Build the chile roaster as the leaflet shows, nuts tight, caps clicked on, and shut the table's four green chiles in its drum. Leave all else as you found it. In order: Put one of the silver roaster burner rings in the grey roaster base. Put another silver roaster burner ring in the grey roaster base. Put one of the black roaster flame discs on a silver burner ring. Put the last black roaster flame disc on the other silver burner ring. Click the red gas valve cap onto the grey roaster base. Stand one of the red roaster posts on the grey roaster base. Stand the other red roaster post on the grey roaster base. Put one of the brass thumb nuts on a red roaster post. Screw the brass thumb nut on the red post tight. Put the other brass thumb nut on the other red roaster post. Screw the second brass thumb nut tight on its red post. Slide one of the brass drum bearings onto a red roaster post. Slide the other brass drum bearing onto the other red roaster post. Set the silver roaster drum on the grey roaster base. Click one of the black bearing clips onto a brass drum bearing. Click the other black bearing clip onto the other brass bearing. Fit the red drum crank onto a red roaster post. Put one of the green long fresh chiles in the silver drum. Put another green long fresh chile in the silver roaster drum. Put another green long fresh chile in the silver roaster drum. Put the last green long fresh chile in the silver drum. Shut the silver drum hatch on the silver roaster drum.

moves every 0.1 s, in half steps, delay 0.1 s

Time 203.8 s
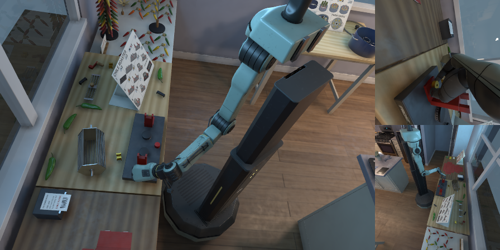C555 R484825390486582556403500475012t521534648i521575650m508555575r487552568e579758430

R500500500500502500500
R498500499500516500500t499508498
R496500500501530498500
R494500500501536498500t500509498i501492498
R494498500500538500500t500511497i501490497
R496498500500538500500t501513497i502489497
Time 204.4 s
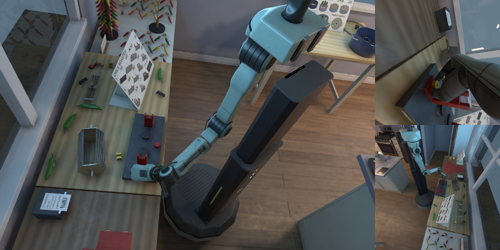C555 R484825390496582557400500493012t520534648i521575650m508555575r487552568e574757424

R496498500501538498500t502515496i502487497
R496498500503538499500t502517495i502486496
R496498500502536501500t502519495i502484495
R498498499500522500500t501519494
hold
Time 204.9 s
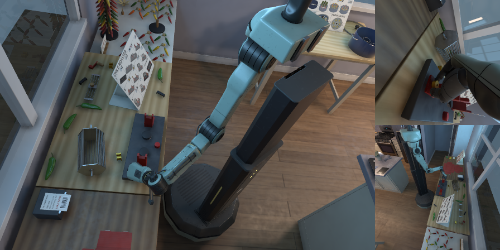C555 R484825391515582556403500526011t520535648i521574650m508555575r487552568e562752413

hold
Rt501512497i501489497
Rt501514496i502487496
Rt500507498i501493498
Rt500501500i500499500
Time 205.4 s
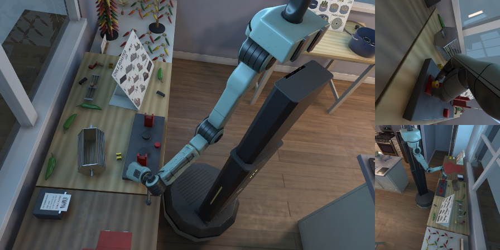C555 R484825391518582555405500532011t520535648i521575650m508555575r487552568e561752412

Rt500499500i500501500
hold
R500500500i500501500
Rt500499500
Rt500496500i499504500
Ri499503500
Rt500498500i499504500m500500502r500499502
Rm500499507r500498506
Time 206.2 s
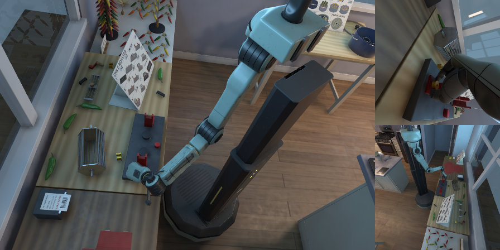C555 R484825390518582555405500532019t520530649i520580650m508555575r487552568e561752412

R501500496500494500500t500501500m500498505r500497508
R506500490500486500500m500499508r500498508
R512500487500480500500m499501505r500499506
R514500486500478500500m499501505
R517498485500476500500
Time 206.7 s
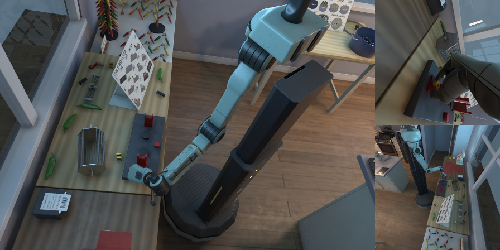C555 R485825388512582557402500521019t520530648i520583651m508553585r487548578e564753414

R528500485500476500500i500499499m500500502
R522500498498482499500m500500502
R502502522i501495499
R496502542500500500500m500499502
R512502550i500494499
